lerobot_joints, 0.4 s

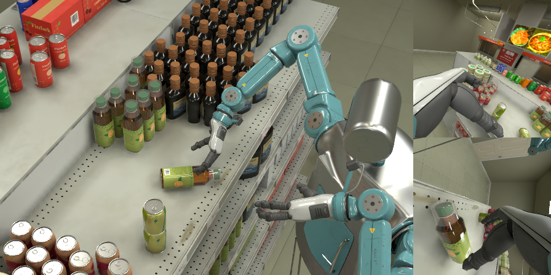R joints 41 115 -69 125 -15 18 36, 348 -423 108, 70 -15 -70, 21 98 0, 90, tips 15 -6 124, 21 99 126, 4 99 125. L joints 94 41 -31 136 80 -94 126, 321 78 452, 20 -85 -48, -97 -23 0, 96, tips 15 12 123, 21 -106 124, 4 -106 125. Torso joints 692. Camera 827 932 1541, -26 -68 -68, -94 33 2
{"right_j1.pos": 41.1, "right_j2.pos": 114.7, "right_j3.pos": -68.8, "right_j4.pos": 124.8, "right_j5.pos": -15.1, "right_j6.pos": 18.4, "right_j7.pos": 36.1, "right_grip.pos": 94, "right_thumb_x.pos": 15.2, "right_thumb_y.pos": -6.1, "right_thumb_z.pos": 124.2, "right_index_x.pos": 20.7, "right_index_y.pos": 99.2, "right_index_z.pos": 125.6, "right_middle_x.pos": 4.0, "right_middle_y.pos": 99.1, "right_middle_z.pos": 125.1, "left_j1.pos": 93.9, "left_j2.pos": 41.5, "left_j3.pos": -30.8, "left_j4.pos": 136.2, "left_j5.pos": 79.5, "left_j6.pos": -94.1, "left_j7.pos": 125.6, "left_grip.pos": 100, "left_thumb_x.pos": 15.1, "left_thumb_y.pos": 11.9, "left_thumb_z.pos": 123.1, "left_index_x.pos": 21.2, "left_index_y.pos": -105.6, "left_index_z.pos": 124.3, "left_middle_x.pos": 4.1, "left_middle_y.pos": -106.1, "left_middle_z.pos": 125.3, "t1.pos": 692.0}

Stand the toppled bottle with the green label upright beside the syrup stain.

{"right_j1.pos": 40.9, "right_j2.pos": 111.4, "right_j3.pos": -70.2, "right_j4.pos": 122.6, "right_j5.pos": -15.5, "right_j6.pos": 17.3, "right_j7.pos": 34.6, "right_grip.pos": 89, "right_thumb_x.pos": 15.2, "right_thumb_y.pos": -2.1, "right_thumb_z.pos": 124.2, "right_index_x.pos": 20.7, "right_index_y.pos": 97.2, "right_index_z.pos": 125.6, "right_middle_x.pos": 4.0, "right_middle_y.pos": 96.1, "right_middle_z.pos": 125.1, "left_j1.pos": 93.9, "left_j2.pos": 41.3, "left_j3.pos": -31.0, "left_j4.pos": 136.0, "left_j5.pos": 79.3, "left_j6.pos": -94.0, "left_j7.pos": 125.5, "left_grip.pos": 100, "left_thumb_x.pos": 15.1, "left_thumb_y.pos": 11.9, "left_thumb_z.pos": 123.1, "left_index_x.pos": 21.2, "left_index_y.pos": -105.6, "left_index_z.pos": 124.3, "left_middle_x.pos": 4.1, "left_middle_y.pos": -106.1, "left_middle_z.pos": 125.3, "t1.pos": 692.0}
